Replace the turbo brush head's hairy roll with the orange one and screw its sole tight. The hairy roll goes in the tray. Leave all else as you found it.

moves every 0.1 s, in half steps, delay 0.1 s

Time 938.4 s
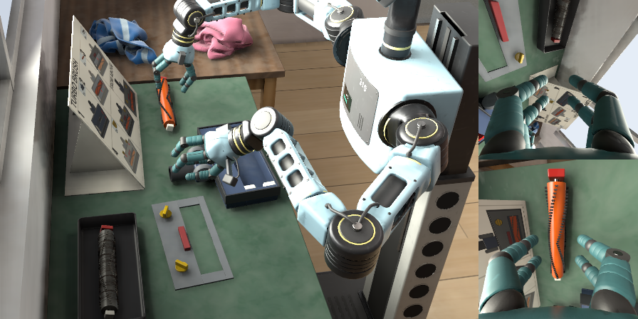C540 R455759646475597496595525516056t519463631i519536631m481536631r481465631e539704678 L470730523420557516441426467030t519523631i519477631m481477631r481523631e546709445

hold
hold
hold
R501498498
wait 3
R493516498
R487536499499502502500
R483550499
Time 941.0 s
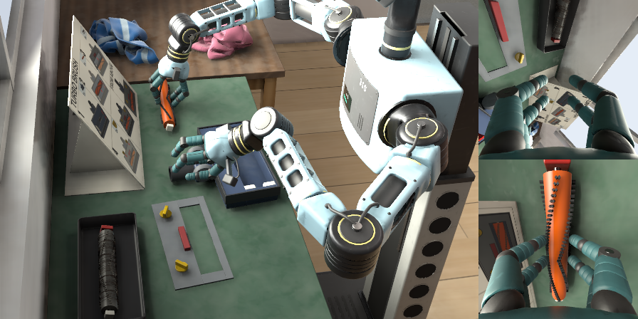C540 R451771646474597496595526515029t519478630i519523631m481524631r481477630e536708676 L470730523420557516441426467030t519523631i519477631m481477631r481523631e546709445

R501470498
R502454499
R504444499
R504446499
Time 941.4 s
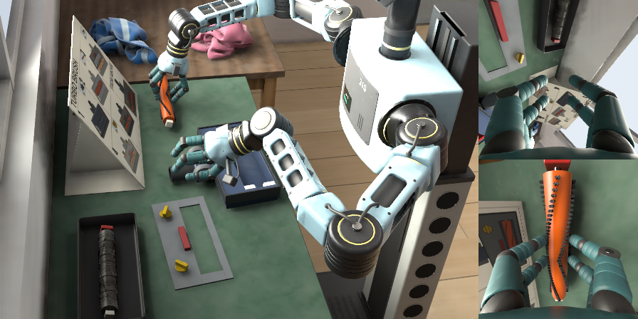C540 R451765646474597496595526515030t519477630i519523631m481524631r481477630e536707677 L470730523420557516441426467030t519523631i519477631m481477631r481523631e546709445

R501458498
R502474499
hold
R502494499
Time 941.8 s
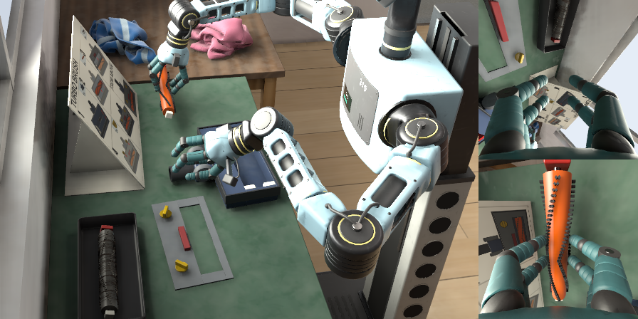C540 R451760646474597496595526515030t519477630i519523631m481524631r481477630e536706677 L470730523420557516441426467030t519523631i519477631m481477631r481523631e546709445

hold
hold
R515482481 L502498493498500486500
R531466462 L501496489494500471500
R555458432501498496500 L499496484490500451500
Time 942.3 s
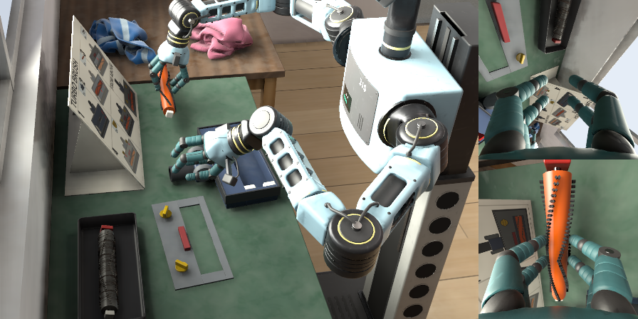C540 R453758643474596496595526515030t519477630i519523631m481524631r481477630e537705677 L469730522424563515436430468030t519523631i519477631m481477631r481523631e545707445

R575462408502496491500 L498494480486500435500
R591476389502494487500 L498494478485500425500
R597488381504494484500 L498494478484500421500
R600496376503494482500e465510481 L498496478485500419500
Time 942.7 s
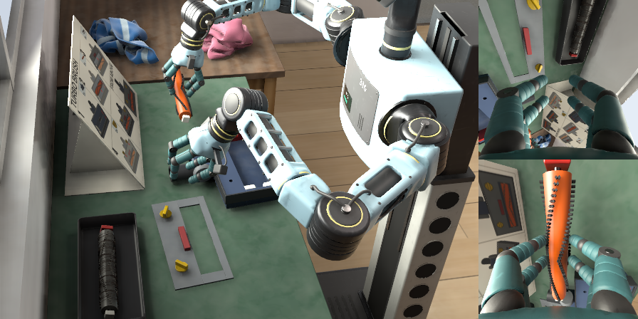C540 R464753629478598497596522517029t519477630i519523631m481523631r481477630e537705678 L469731519449586509416453472030t519523631i519477631m481477631r481523631e539703450

R602498375503494480500e452514470 L500504477484500421500
R603498375503494480500e443516462 L501540481487500433500
R603498375503494480500e434522450 L501582483490500449500
R603498373503492480500e427526440 L502618485494500471500
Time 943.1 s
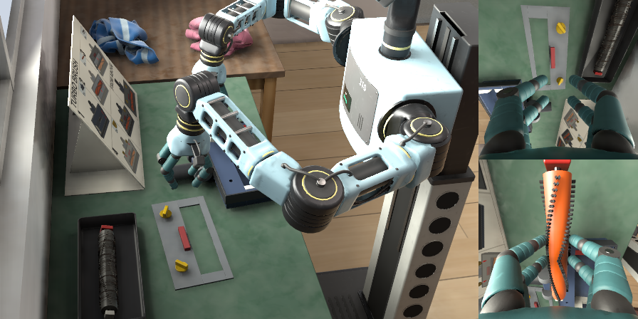C540 R483753606489599499597511521029t519477630i519523631m481523631r481477630e528707672 L470737515494600501403495474030t519523631i519477631m481477631r481523631e528699463

R600498376503492480500e424530430 L503632489
R594498384503494480500e426528423 L504628491
R585498399502494485500e436526423 L503612495
R567498421501496487500e450518435 L503584497
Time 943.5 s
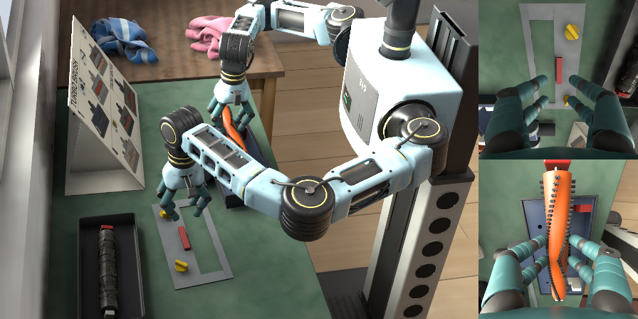C540 R499753587499600500597500524029t519477630i519523631m481523631r481477630e516712660 L470758513500600500403500475030t519523631i519477631m481477631r481523631e528708464

R547498445 L503558497
R527498469500498494500 L503532497
L502514499
hold
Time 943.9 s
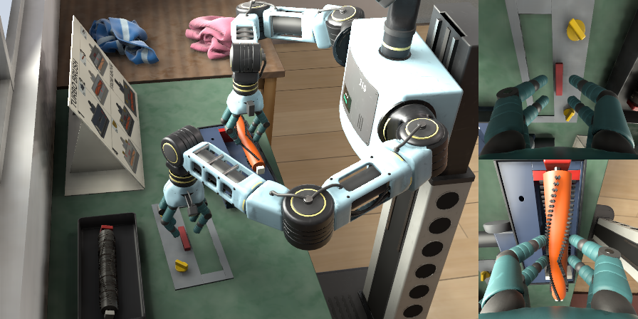C540 R505753580503600501597497526029t519477630i519523631m481523631r481477630e512713653 L470766513500600500403500475030t519523631i519477631m481477631r481523631e529711464

hold
hold
hold
hold
hold
R502500501
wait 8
R502512499498500499500
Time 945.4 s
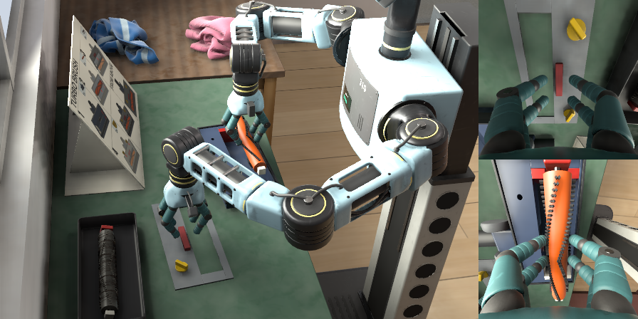C540 R505753580504600501597496526029t519477630i519523631m481523631r481477630e512714654 L470766513500600500403500475030t519523631i519477631m481477631r481523631e529711464

R500526500493500496500
R500534500492500494500
R500534500493500496500
R502530499
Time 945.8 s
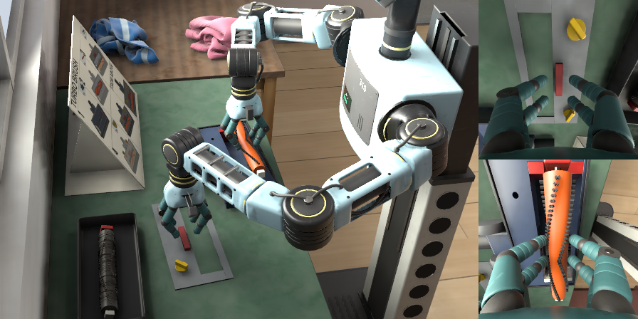C540 R505757580506600497596495526029t519477630i519523631m481523631r481477630e513715655 L470766513500600500403500475030t519523631i519477631m481477631r481523631e529711464

R502526499498500499500
R502522499
R502518499
R501512502
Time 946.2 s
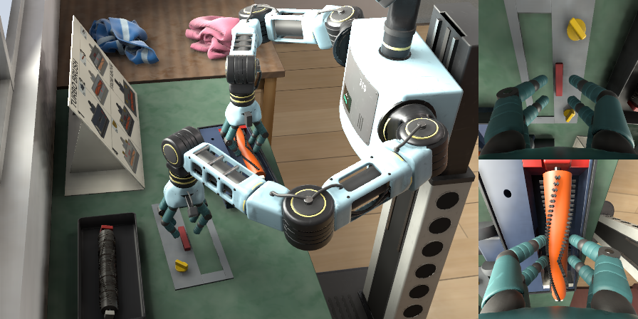C540 R505762579507600496596494526029t519477630i519523631m481523631r481477630e515717656 L470766513500600500403500475030t519523631i519477631m481477631r481523631e529711464

R501506504
R502502506
R502500506
R501504504502500501500
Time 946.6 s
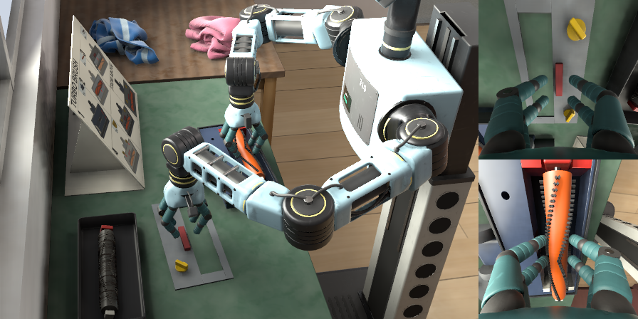C540 R505763580507600496596494526029t519477630i519523631m481523631r481477630e515718657 L470766513500600500403500475030t519523631i519477631m481477631r481523631e529711464

R502508499505500503500
R502512499507500502500
R503514497
R504514499504500501500
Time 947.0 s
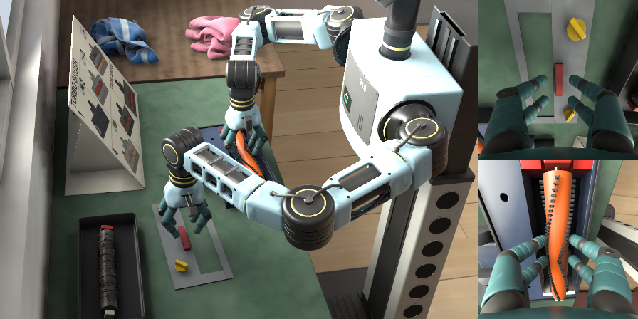C540 R505765580506600499596494526029t519477630i519523631m481523631r481477630e515718656 L470766513500600500403500475030t519523631i519477631m481477631r481523631e529711464

R503514497505500503500
R502514499505500503500
R503512497505500503500
Rt500524490i500460476m500459476
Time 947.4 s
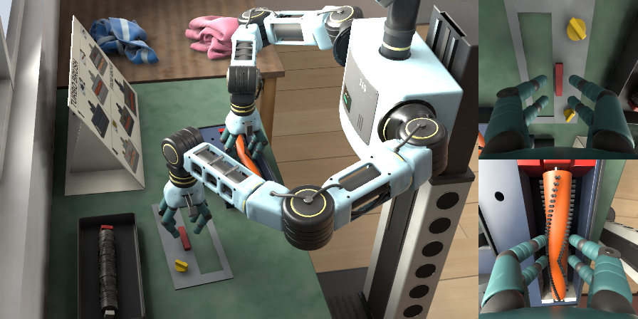C540 R505768580505600502596494526029t519477630i519523631m481523631r481477630e514719654 L470766513500600500403500475030t519523631i519477631m481477631r481523631e529711464

R502502499
hold
hold
R502502499t500513496i500477491m500477491r500522492 L500514500
Rt500501500i500500501m500501500r500499500 L499530498499498498500
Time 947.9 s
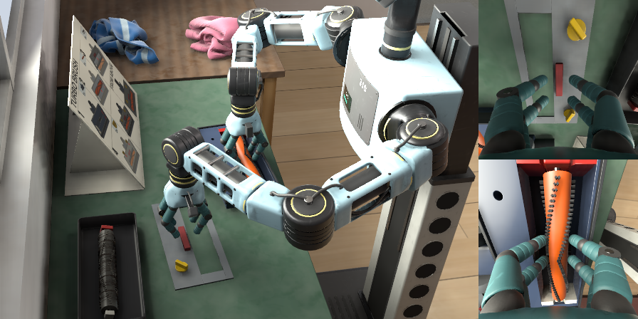C540 R505768580505600502596495526030t519477630i519523631m481523631r481477630e514719654 L470766513500600500403500475030t519523631i519477631m481477631r481523631e529711464

R502502499502500499500t500498500i500502500m500502500r500498500 L499538498
Rt500498500i500502500m500502500r500498500 L499536498
L502530499
R502500499 L502524501t499495500i500505500m500505500r500496500
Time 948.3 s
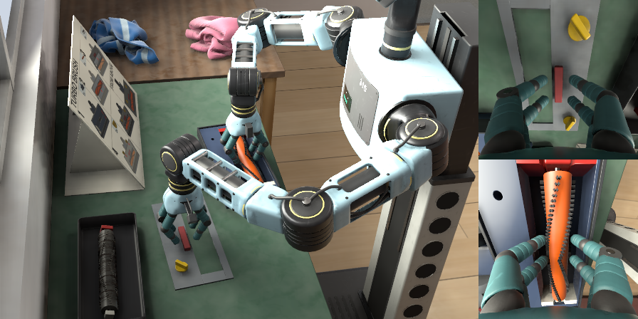C540 R505768580505600502596495526035t519476630i519527631m481527631r481476630e514720654 L469772513501600500404501474030t519523631i519477631m481477631r481523631e529714465

R500492500 L502516501
R500480500t500496500i500502500m500502500r500495501 Li500505500m500505500r500496500
R500458500 L502502499t500495500i500505500m500505500r500496500
R502442499i500503500m500503500r500496500 Li500505500m500505500r500496500
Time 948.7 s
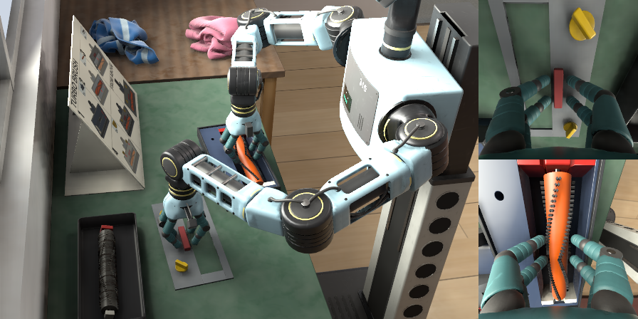C540 R505767580505600503596495526036t519474630i519527631m481527631r481475630e514719654 L469774513500600500404500474022t518519631i519481631m481481631r481520631e529715465

R502440499t500499501 Lt500495500i500505500m500505500r500496500
R502450499t500499501 Lt500495500i500505500m500505500r500496500
R502468499t500499501r500499500 Lt500495500i500505500m500505500r500496500
Ri500501500 Lt501500500i500500499m500500499r500496500
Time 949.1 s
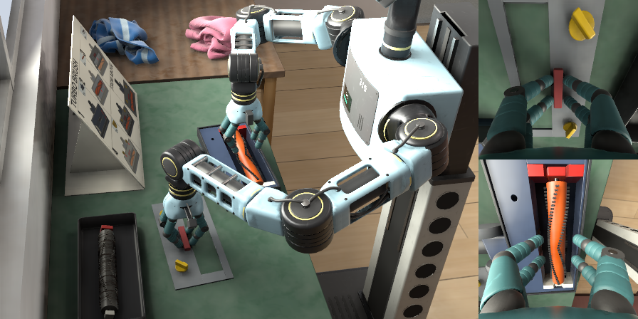C540 R505758580505600502596495526041t519471631i519529631m481529631r481471631e512716653 L469774513500600500404500474012t518514631i519486631m481486631r481516631e529714465

Rt500499500 Lt500501500i500500499m500500499r500496500
Lt500499500i500502499m500503499r500501500
L504496499t500489495i500519492m500519492r500485493
L504492499t500478489i500533481m500533481r500471483
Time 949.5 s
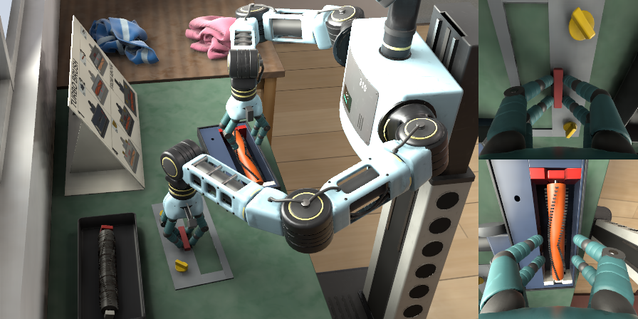C540 R505756580505600503596494526043t519470631i519530631m481530631r481471631e512715653 L469774513500600500404500474010t519513631i519487631m481487631r481514631e529714465

L502488499t500472483i500541471m500541471r500461473
L502484499
L502486499
L502486499t500474485
